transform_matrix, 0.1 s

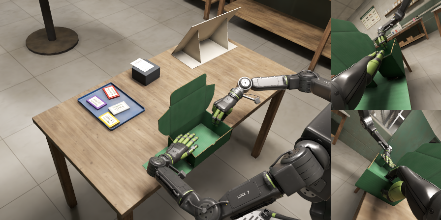R 482 -10 855, 1 44 -90, 3 90 44, 14, tips 15 34 123, 24 63 125, 6 63 125, -10 43 56, -22 42 51. L 464 222 807, -3 -52 -85, -22 84 -51, 27, tips 50 -106 74, 27 -143 97, 4 -153 102, -17 -145 97, -40 -123 84. Base. Camera -57 936 1921, 50 -53 -69, -70 -71 5
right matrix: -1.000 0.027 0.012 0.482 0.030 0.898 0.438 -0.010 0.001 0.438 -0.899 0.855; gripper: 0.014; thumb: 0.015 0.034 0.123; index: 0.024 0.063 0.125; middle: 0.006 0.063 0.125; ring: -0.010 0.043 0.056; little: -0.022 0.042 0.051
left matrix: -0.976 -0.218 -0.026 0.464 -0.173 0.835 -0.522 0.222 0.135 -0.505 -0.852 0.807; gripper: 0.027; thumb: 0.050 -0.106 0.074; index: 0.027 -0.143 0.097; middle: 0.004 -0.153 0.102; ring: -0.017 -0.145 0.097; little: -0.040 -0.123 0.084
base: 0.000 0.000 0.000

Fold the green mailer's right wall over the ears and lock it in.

right matrix: -1.000 0.026 0.011 0.482 0.028 0.898 0.439 -0.009 0.002 0.439 -0.898 0.853; gripper: 0.000; thumb: 0.018 0.051 0.117; index: 0.023 0.056 0.122; middle: 0.005 0.055 0.121; ring: -0.010 0.043 0.057; little: -0.021 0.042 0.052
left matrix: -0.976 -0.216 -0.028 0.461 -0.171 0.838 -0.518 0.222 0.135 -0.501 -0.855 0.794; gripper: 0.031; thumb: 0.055 -0.102 0.077; little: -0.040 -0.122 0.085
